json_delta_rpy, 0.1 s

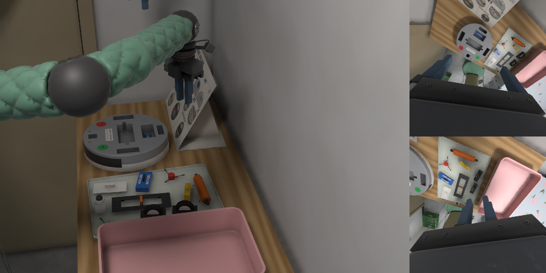R 721 -382 1202, 0 0 -100, 27 -96 0, 24. L 796 84 1347, 0 0 -100, 0 -100 0, 110. Camera 51 -1668 1921, 43 75 -50, 87 -50 0

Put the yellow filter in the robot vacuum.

{"right": {"position": {"x": 2.6, "y": 5.2, "z": -23.4}, "rotation": {"roll": 0.2, "pitch": 0.0, "yaw": 3.0}}}
